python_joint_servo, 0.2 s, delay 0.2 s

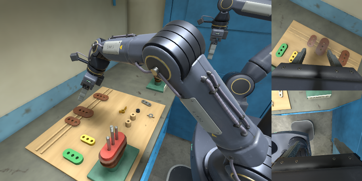R joints -3 -30 -3 113 -22 97 -2, 199 -321 288, 0 0 -100, 0 -100 0, 110. L joints -13 46 9 68 -53 59 -118, 665 131 171, 45 20 -87, 40 -92 -1, 68. Torso joints 500. Base. Camera 250 502 534, 34 -76 -56, -91 -42 2
right.servo_j([-0.057, -0.532, -0.045, 1.970, -0.376, 1.700, -0.031])
right.gripper.move(0.110)
left.servo_j([-0.231, 0.799, 0.155, 1.179, -0.927, 1.037, -2.057])
left.gripper.move(0.068)
torso.move(0.500)
base.move(0.000, 0.000, 0.000)

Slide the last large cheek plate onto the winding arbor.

right.servo_j([-0.057, -0.533, -0.045, 1.971, -0.376, 1.702, -0.031])
left.servo_j([-0.106, 0.970, 0.227, 1.100, -0.948, 0.821, -2.345])
